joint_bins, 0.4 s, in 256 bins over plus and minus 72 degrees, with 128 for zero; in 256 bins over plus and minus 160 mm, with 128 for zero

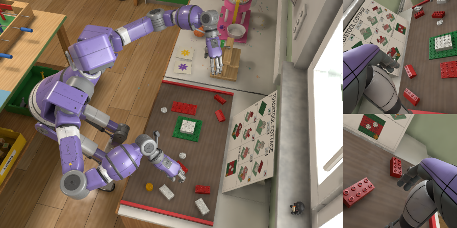R joints 100 66 -65 119 50 -81 65, 540 -270 82, 0 1 -100, 97 -23 0, 76, tips 15 1 124, 24 92 125, 6 92 126, -10 40 66. L joints 127 54 -69 72 108 -83 -39, 599 277 220, 0 0 -100, -50 86 0, 96, tips 15 12 123, 21 -106 124, 4 -106 125, -13 -107 122. Torso joints 291. Base. Camera 664 -801 1290, -13 56 -81, 97 24 0

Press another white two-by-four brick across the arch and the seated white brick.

127 132 125 125 121 119 149 202 128 128 128 128 128 128 128 128 128 128 128 128 128 128 128 128 128 128 128 255 128 128 128 128 128 128 128 128 128 128 128 128 129 128 128 128
